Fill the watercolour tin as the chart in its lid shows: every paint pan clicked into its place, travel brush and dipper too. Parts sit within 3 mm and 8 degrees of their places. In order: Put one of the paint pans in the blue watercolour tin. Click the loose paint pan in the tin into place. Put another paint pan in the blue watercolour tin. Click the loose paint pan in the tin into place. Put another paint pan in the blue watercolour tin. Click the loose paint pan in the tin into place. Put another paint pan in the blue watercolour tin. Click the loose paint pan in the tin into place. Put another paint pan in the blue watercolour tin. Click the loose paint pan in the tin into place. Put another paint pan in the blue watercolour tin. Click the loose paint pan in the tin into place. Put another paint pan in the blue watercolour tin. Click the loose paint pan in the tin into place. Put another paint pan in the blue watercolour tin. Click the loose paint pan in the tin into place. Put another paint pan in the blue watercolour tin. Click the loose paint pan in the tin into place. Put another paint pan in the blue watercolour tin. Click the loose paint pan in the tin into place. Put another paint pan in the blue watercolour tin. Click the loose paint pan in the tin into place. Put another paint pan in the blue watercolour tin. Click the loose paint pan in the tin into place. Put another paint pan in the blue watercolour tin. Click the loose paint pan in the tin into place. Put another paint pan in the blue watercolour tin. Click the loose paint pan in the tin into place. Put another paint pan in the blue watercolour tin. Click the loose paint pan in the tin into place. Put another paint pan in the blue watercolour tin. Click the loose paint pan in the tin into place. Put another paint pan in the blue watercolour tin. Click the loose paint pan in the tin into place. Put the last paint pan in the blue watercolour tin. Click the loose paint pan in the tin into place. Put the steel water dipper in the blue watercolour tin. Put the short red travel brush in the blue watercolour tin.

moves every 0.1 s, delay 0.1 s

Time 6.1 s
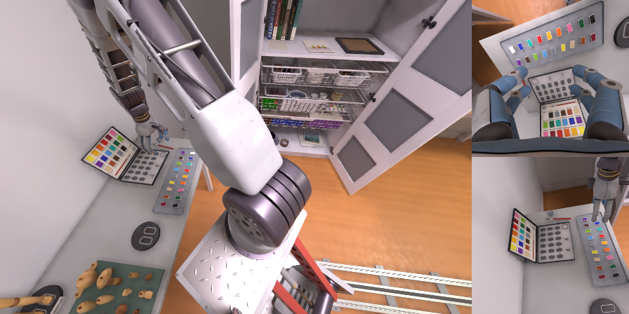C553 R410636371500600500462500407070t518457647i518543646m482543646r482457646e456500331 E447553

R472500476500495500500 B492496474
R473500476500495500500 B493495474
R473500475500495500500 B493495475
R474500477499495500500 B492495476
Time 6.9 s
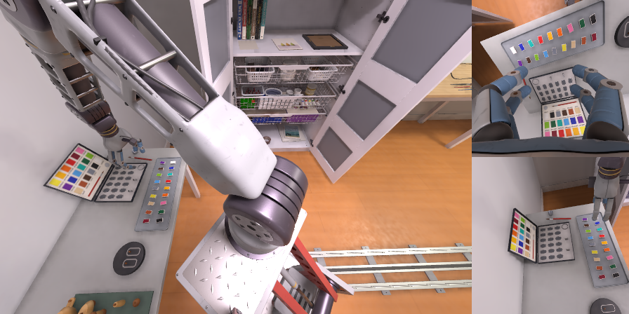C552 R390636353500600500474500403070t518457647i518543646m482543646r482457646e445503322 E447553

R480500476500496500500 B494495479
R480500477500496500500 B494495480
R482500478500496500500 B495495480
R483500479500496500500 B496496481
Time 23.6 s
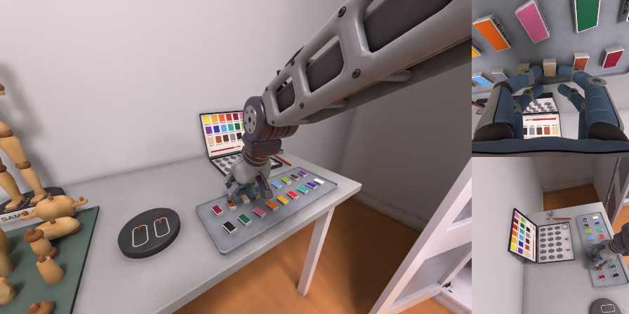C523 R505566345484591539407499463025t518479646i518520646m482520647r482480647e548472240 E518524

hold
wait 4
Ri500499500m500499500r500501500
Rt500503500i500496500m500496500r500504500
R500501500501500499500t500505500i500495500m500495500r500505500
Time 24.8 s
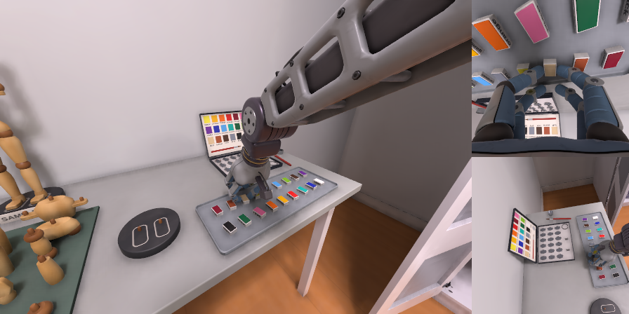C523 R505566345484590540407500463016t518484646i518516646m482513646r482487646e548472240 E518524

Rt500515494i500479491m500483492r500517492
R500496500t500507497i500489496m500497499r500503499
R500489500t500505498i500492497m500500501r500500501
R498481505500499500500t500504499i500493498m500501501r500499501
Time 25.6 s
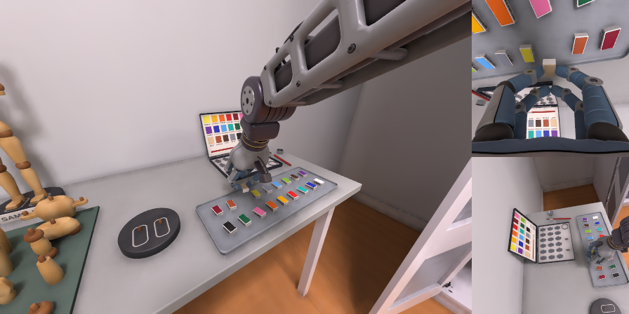C523 R502557354483591539409500459015t518484646i518515646m482508644r482492644e546473246 E518524

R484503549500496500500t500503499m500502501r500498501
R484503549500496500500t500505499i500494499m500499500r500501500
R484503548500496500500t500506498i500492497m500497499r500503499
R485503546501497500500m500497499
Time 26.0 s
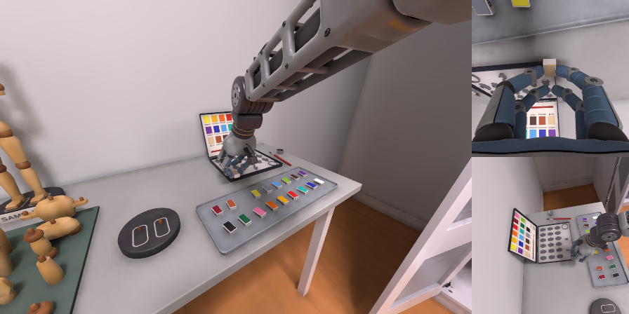C523 R496558372481591537411500455016t518484646i518516647m482509645r482491645e539478265 E518524

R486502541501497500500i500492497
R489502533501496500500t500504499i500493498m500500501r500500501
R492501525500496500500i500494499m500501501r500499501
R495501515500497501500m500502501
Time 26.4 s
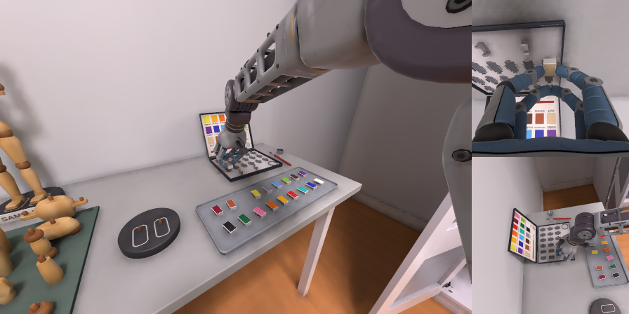C523 R490559387480591537413501450011t518486646i518513646m482508644r482492645e535484278 E518524

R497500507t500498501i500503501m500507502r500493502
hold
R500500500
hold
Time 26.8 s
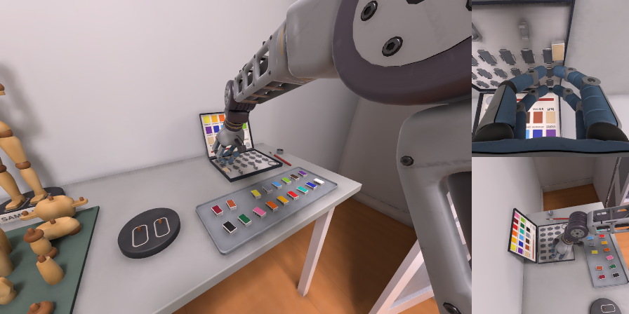C523 R489559390478591536414500449011t518486646i518513646m482513646r482487646e534485279 E518524

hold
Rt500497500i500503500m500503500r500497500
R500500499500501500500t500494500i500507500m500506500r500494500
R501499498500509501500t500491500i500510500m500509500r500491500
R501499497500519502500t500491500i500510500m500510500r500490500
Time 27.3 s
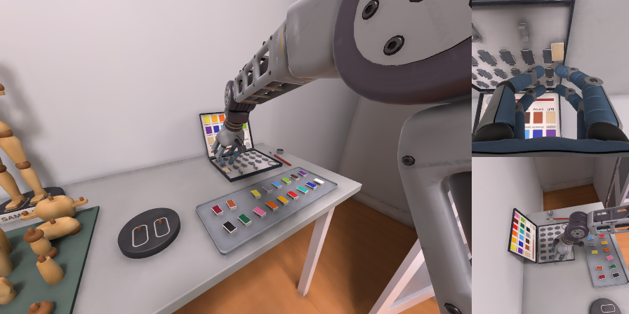C523 R489559389479591537412499452024t518480646i518519646m482519647r482481647e534485279 E518524

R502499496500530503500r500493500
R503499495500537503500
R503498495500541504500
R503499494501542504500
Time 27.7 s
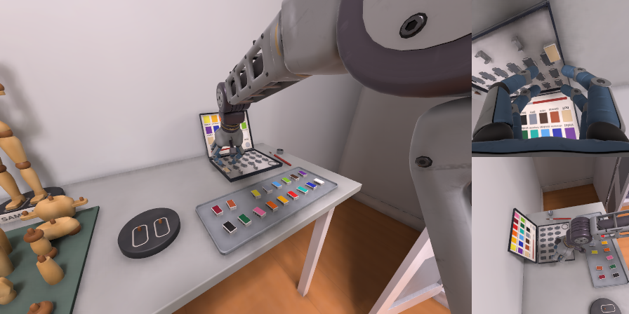C523 R491558388493590543401496491036t518474646i518526646m482526647r482474647e532484276 E518524

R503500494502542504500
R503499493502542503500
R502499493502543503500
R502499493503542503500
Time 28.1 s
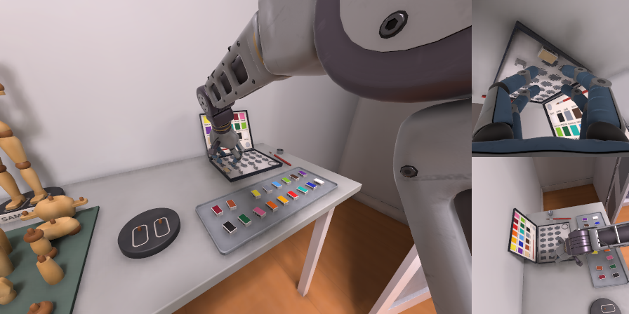C523 R493558385514589543412491547036t518474646i518526646m482526647r482474647e527486277 E518524

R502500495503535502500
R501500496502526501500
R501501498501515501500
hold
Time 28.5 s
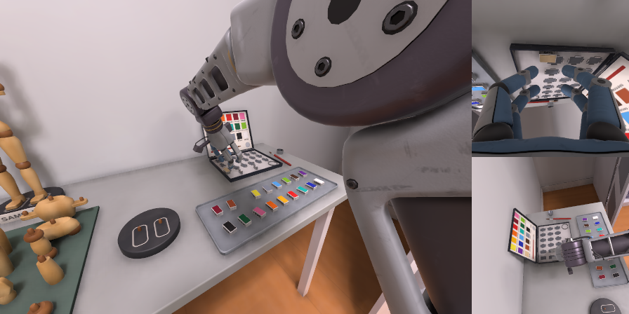C523 R494558383530588536441488580036t518474646i518526646m482526647r482474647e522489280 E518524

R500500500500501500500
hold
hold
R499506501497500498500
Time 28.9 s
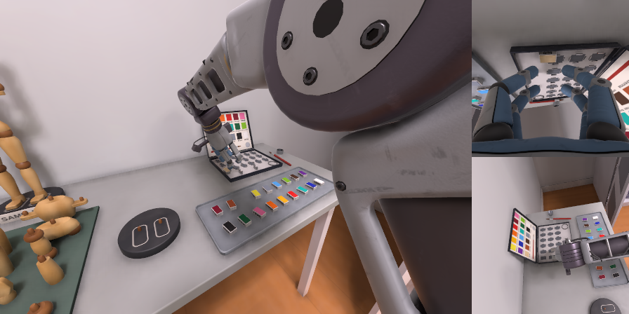C523 R494558383531588535443487581036t518474646i518526646m482526647r482474647e522489280 E518524

R499513501494500496500
R499515501
R499510500
R500506500
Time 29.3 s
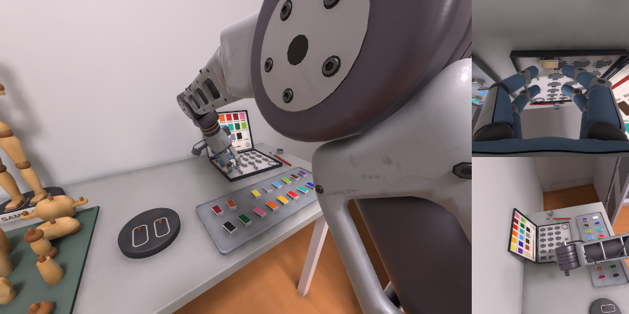C523 R494562383534589531443494582036t518474646i518526646m482526647r482474647e520492284 E518524

hold
hold
hold
R500501500
R500503500
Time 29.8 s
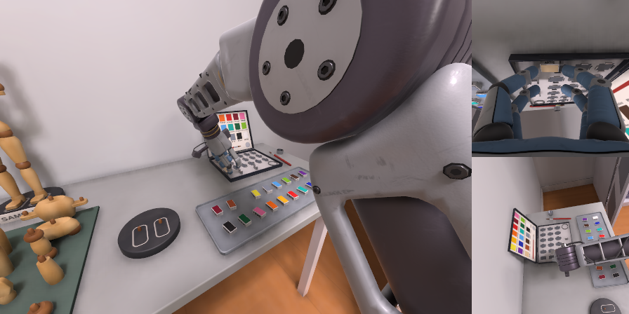C523 R494563383534589531443493582036t518474646i518526646m482526647r482474647e520492284 E518524

R500505500
R500506500
R500506500
R500500500
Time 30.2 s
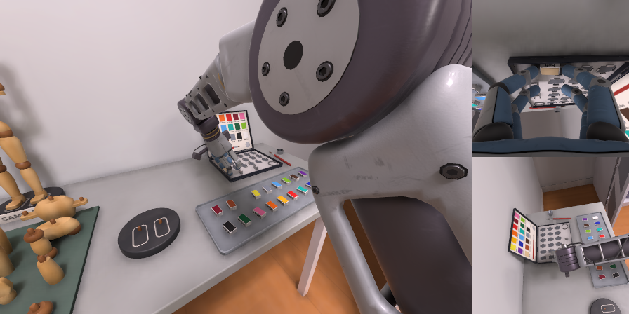C523 R494565383534589531443493582036t518474646i518526646m482526647r482474647e520492284 E518524

Rt500499501
hold
hold
hold
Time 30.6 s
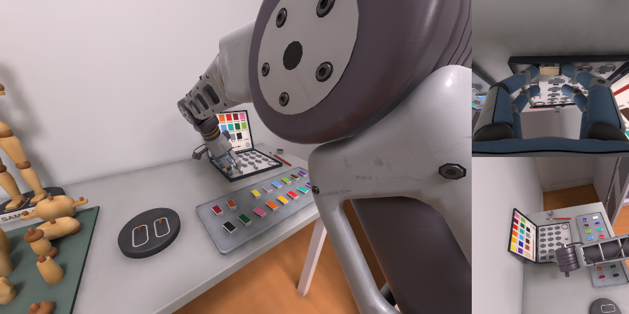C523 R494564383534589531443494582036t518474647i518526646m482526647r482474647e520492284 E518524

hold
Rt500502500i500499500m500499500r500502500
R500501500t500505500i500496500m500495500r500505500
Rt500505500r500506500
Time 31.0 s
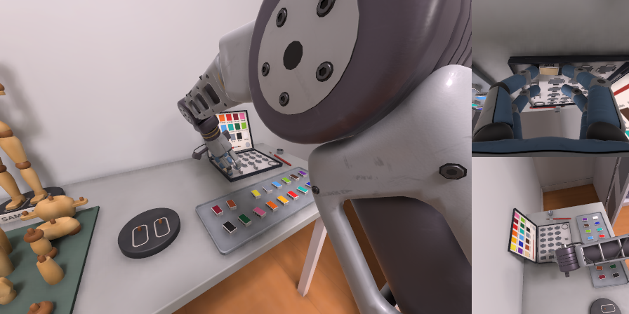C523 R494564383534589531443494582032t518477647i518524646m482524647r482476647e520492284 E518524

Rt500504500i500496500m500495500
Rt500504499i500496499m500495499r500506498
Rt500512496i500483495m500483494r500517494
Rt500518493i500475490m500476490r500524490
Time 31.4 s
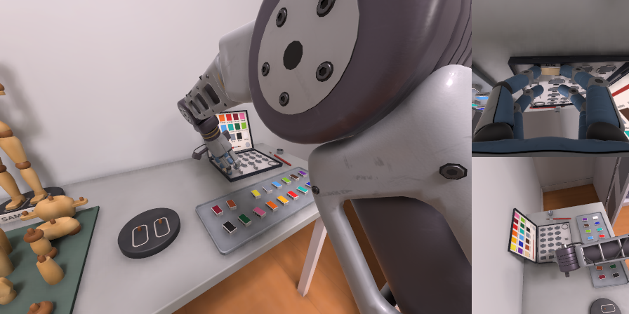C523 R494565383534589531443494582025t518480646i518521646m482513644r482488644e520492284 E518524

R500499500t500510497i500486496m500490497r500510497
R500495500t500505498i500494498m500506502r500494502
R500491502499501499500t501503499i500496499m500510504r500490504
R500489505498503498500t501502499i500497499m500509503r500491503
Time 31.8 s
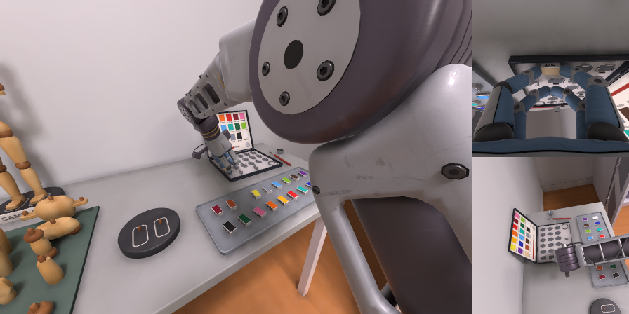C523 R494563383534589530443494582026t518480646i518522646m482512644r482489643e520492284 E518524

R501492510497504498500
R502495515496505498500
R502498514497505498500
R501500508t499504499i500495499m500499500r500501500
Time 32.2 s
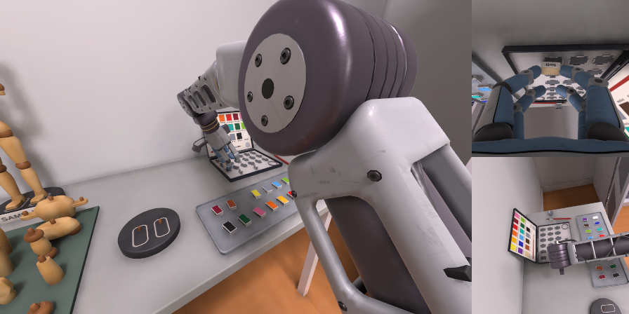C523 R494560388539589524449500586027t519479646i518522646m482517645r482484645e517498291 E518524

Ri500494498m500498499
Rt500505499i500493498m500497499r500503499
hold
R500501500m500499500r500501500
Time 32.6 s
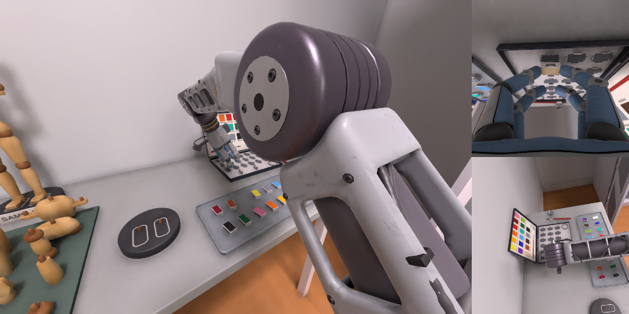C523 R494560389539589523449500586026t519479646i518522646m482514644r482486644e517499292 E518524

R500504501498500499500t500504499i500494499m500501501r500499501
R500507502496500498500i501495499m500502501r500498501
R500509502496500498500
R500508500t500503499i500496499
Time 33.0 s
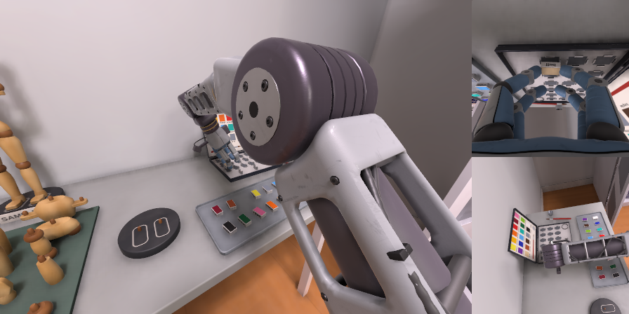C523 R494563389541589520449504586027t519479646i518522646m482516645r482485645e515501294 E518524

R500506500t500501500i500499500m500499500r500501500
R500504500t500499500i500501500r500501500
R500502500m500500499r500499500
Rt500499500i500501500m500501500
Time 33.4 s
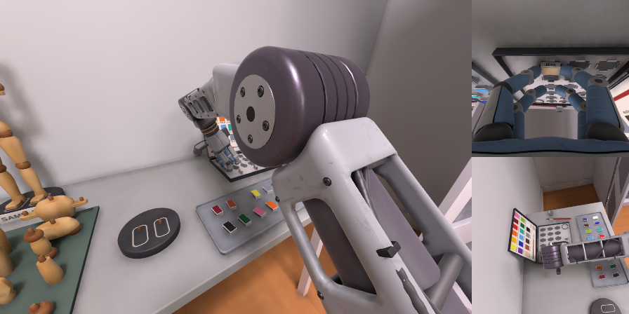C523 R494564389541589520449504586029t519478647i518523647m482515645r482485645e515502295 E518524

Rt500499500i500501500m500502500r500498500
Rt500497500i500503500m500504501r500496500
Rm500504500
hold
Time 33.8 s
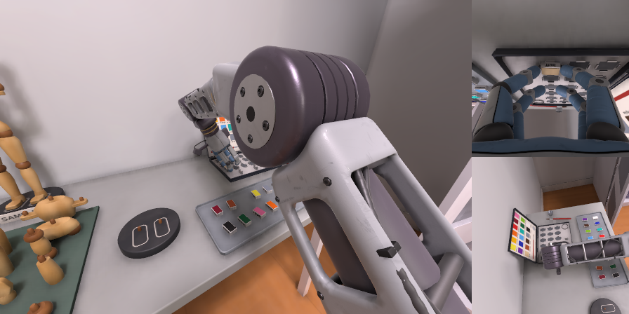C523 R494564389541589520449504586033t519476647i518524646m482518645r482482645e515502295 E518524

R500498500i500503500
R500496500
R500491500m500502500r500498500
R500488500t500502500i500499500m500502502r500499501
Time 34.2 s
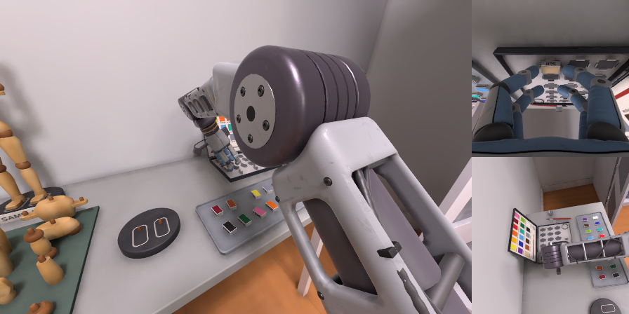C523 R494563389541589520449505586036t519475647i518527646m482520645r482481645e515502295 E518524

R500490500t500504500i500496500m500501502
R500496500t500504500
R500499500i500495500m500499500
R500500500500498500500t500502499i500498499m500497499r500502499
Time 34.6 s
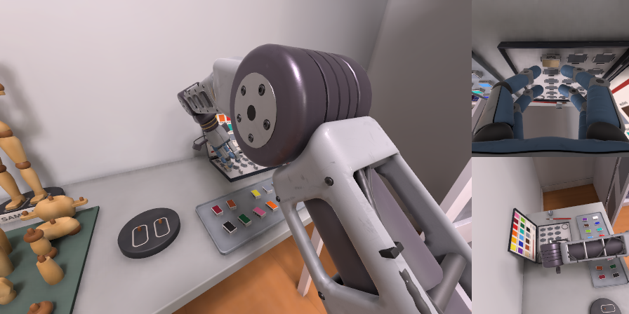C523 R494560389541589520449504586028t519479647i518523646m482521647r482480646e515501294 E518524

R500499501500490500500t500501500i500497500m500499500r500500501
R499498501500481500500
R499497501500469501500r500499501
R498497501500461501500
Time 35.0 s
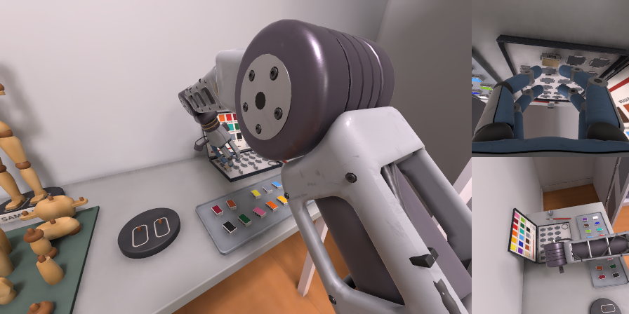C523 R494560390535589529430504571025t519480647i518521646m482520647r482480647e518496289 E518524

R498497501500457502500
R496498501500456502500
R497497501500456502500
R497497500499456501500
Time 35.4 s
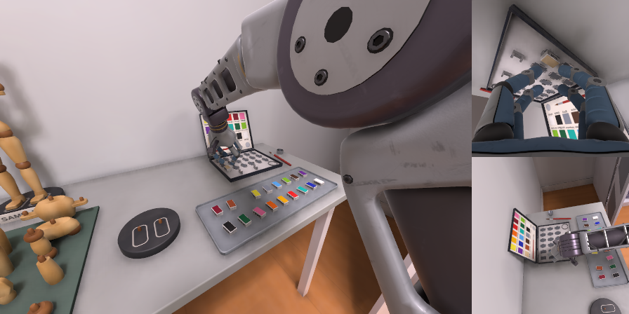C523 R492559390510590543402502518025t519480647i518520646m482520647r482480647e527487280 E518524

R498498500499456501500
R498498500499457501500
R498499500499463501500
R498499500499472500500
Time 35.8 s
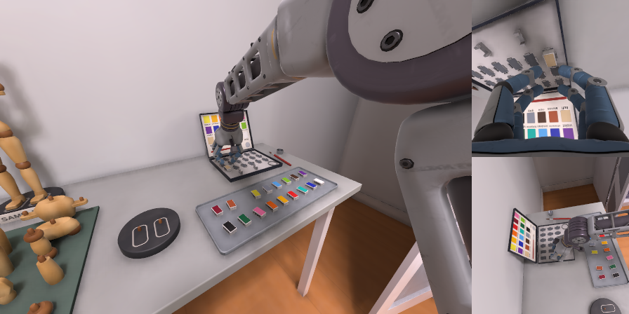C523 R490558390484590539408500461024t519480647i518520646m482520647r482480647e533485279 E518524

R499500499500484500500
hold
hold
hold
